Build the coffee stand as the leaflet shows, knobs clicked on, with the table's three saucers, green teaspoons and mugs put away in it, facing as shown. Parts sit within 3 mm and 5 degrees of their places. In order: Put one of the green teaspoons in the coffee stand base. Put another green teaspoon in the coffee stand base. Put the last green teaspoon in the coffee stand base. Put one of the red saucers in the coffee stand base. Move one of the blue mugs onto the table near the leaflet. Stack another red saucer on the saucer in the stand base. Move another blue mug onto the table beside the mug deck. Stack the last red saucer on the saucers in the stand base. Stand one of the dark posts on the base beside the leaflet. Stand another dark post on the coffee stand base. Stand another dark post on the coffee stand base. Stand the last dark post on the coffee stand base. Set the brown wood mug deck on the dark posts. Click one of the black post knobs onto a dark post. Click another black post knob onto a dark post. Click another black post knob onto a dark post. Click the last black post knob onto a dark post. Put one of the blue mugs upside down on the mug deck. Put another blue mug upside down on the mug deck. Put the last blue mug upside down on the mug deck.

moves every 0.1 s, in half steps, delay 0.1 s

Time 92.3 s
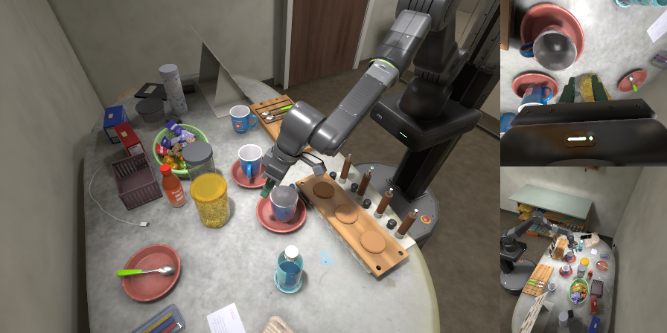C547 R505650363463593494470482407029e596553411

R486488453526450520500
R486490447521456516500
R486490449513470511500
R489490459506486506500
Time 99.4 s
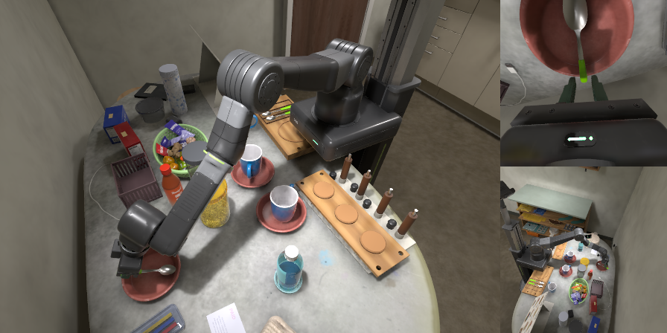C547 R412678324454589495510500400029e499574372

R488520501
hold
R500500502
R502498502500500500496
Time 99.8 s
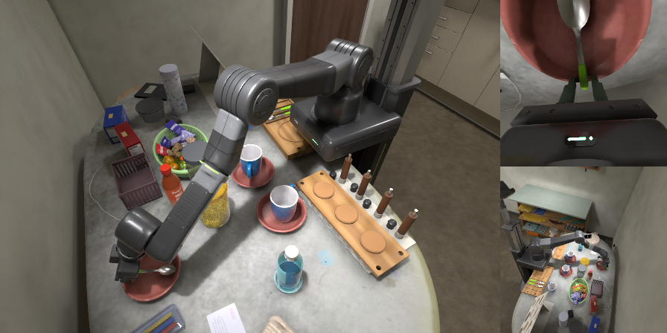C547 R409681324455589495510500400029e497577372

hold
hold
R500498502
hold
R500498502500500500496
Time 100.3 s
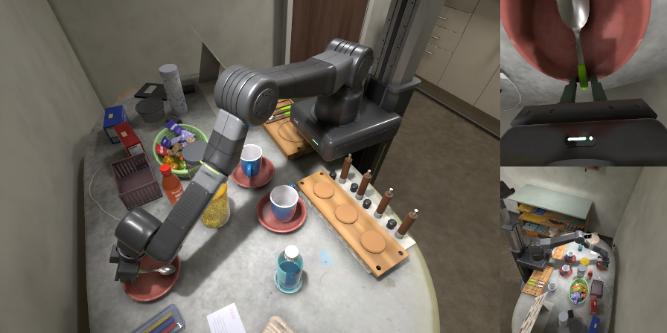C547 R409682324455589495510500400025e497578371

hold
R502498502500500500496
hold
R502498502500500500496
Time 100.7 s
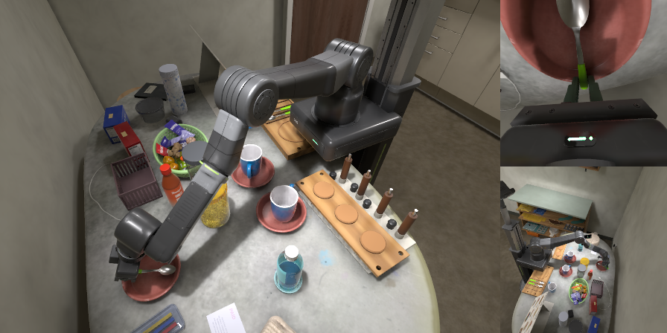C547 R409682324455589496510500400017e498578371

hold
R500498502500500500496
hold
R500498504500500500496
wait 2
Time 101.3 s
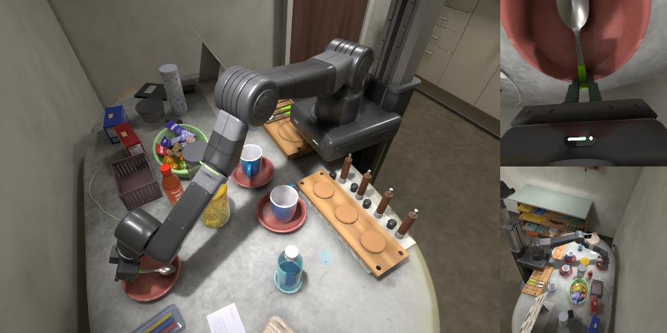C547 R409682324455589496510500400016e497578371

hold
R502478502
R504456506498502500500
R516438525496510498500
R530426548494518494500
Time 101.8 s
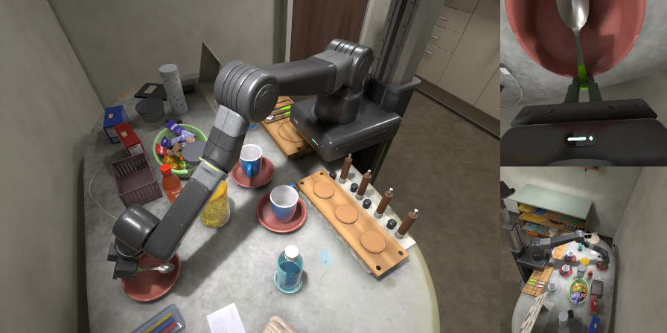C547 R410676325455589496508499400016e499569373

R543416567489524491500
R550414578489530487500
R553412586489532487500
R555414586489534487500
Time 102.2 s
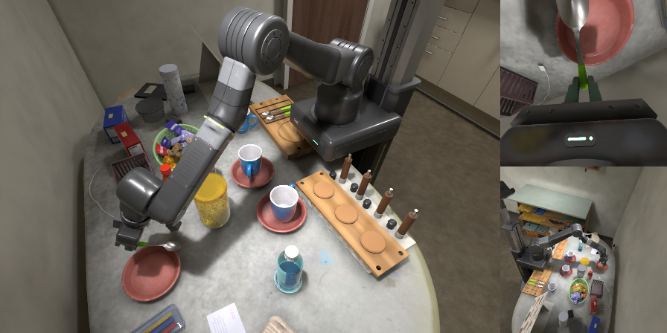C547 R420658340460592497488491401016e505544384

R555414586491534487500
R555416588491534489500
R559424592491538489500
R562432595493540487500
